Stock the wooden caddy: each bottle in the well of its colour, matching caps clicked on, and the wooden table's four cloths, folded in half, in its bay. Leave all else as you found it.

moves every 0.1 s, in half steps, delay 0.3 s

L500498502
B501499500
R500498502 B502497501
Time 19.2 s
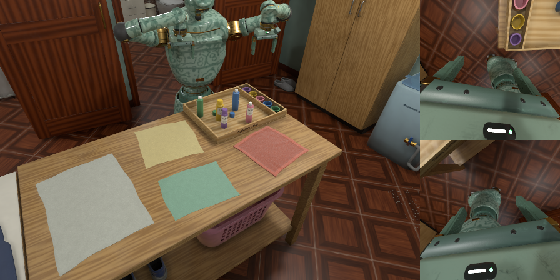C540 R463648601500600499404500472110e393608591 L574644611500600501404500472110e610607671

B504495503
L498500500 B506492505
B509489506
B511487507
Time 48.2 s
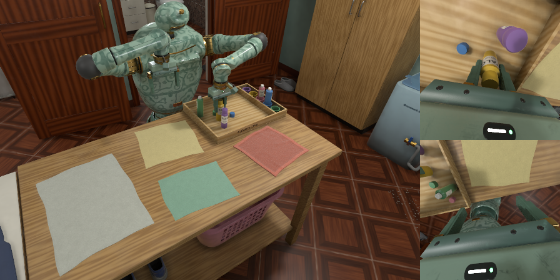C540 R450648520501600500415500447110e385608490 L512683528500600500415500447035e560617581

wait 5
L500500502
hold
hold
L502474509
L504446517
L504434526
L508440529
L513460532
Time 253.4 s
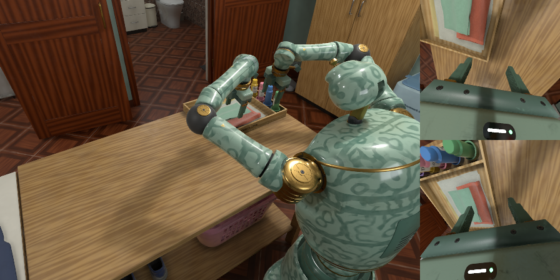C540 R568653509490598516552519417076e647603506 L526653481490598517552520417076e493613412

R546484427489500493500 L532484417491500494500
R546484429489500493507 L531484419489500493507
R541484431491500494500 L530484423489500493500
R540486435491500494506 L529486429491500494506
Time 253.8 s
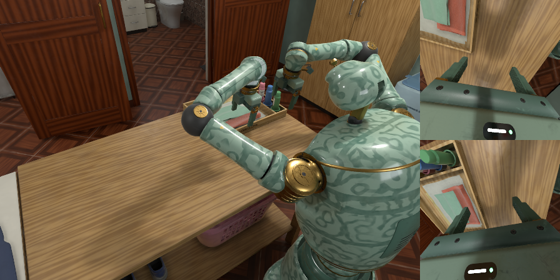C540 R578649494493599511553513416094e652600505 L533650464493599511553513416094e491607403

R534486442493500496500 L525486436493500496500
R530488452493500496503 L521488443493502496503
R523492464495500497500 L518490459e507472469
R516494475497500497500 L513494470495500497500e530432450
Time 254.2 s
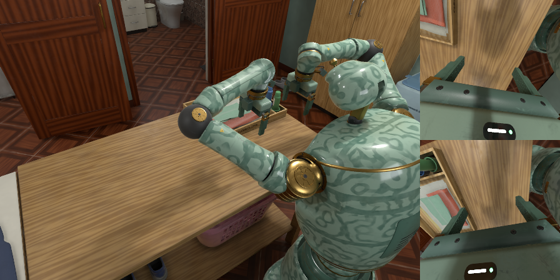C540 R587646480497600504553505415107e656599504 L539647447497600505553505416107e490603394

R510494482 L507496481e548410437
R507496489498500500500 L502494490500498498500e537442457
hold
L498500501500500500500
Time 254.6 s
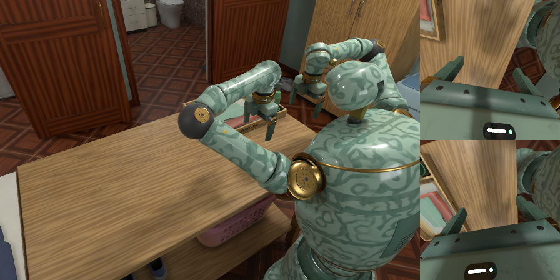C540 R592645472500600501553501415110e657598504 L542646438499600500553501415110e492595386

hold
L502498499
hold
hold
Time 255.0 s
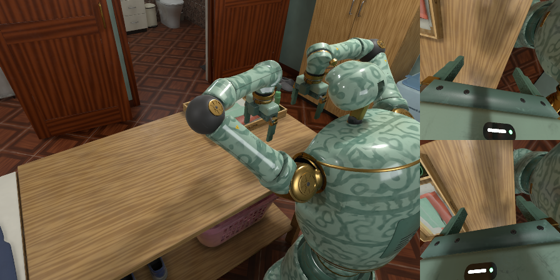C540 R592644471500600500553500415110e657598504 L542645437500600500554500416110e497587381

hold
hold
hold
hold
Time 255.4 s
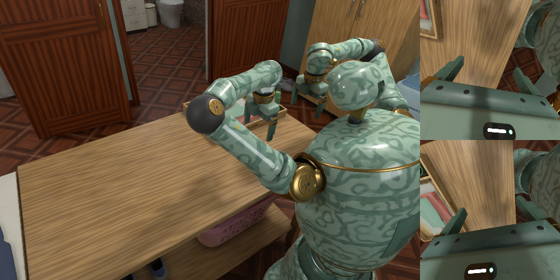C540 R592644471500600500553500415110e657598504 L543645437500600500554500416110e497587381

hold
hold
hold
hold
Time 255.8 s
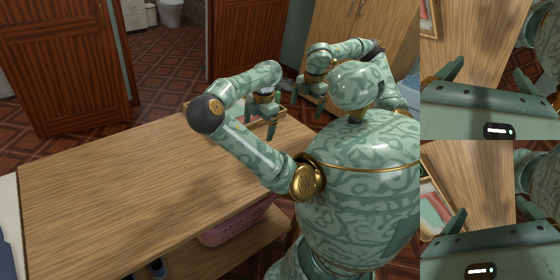C540 R592644471500600500553500415110e657598504 L543645437500600500554500416110e497587381

hold
hold
hold
hold
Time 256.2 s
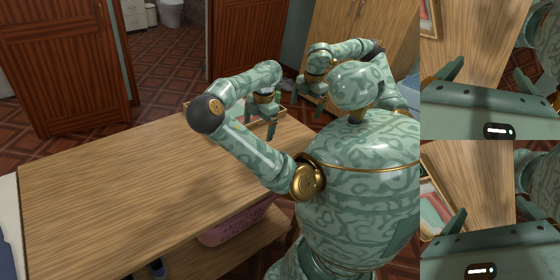C540 R592644471500600500553500415110e657598504 L543645437500600500554500416110e497587381

done
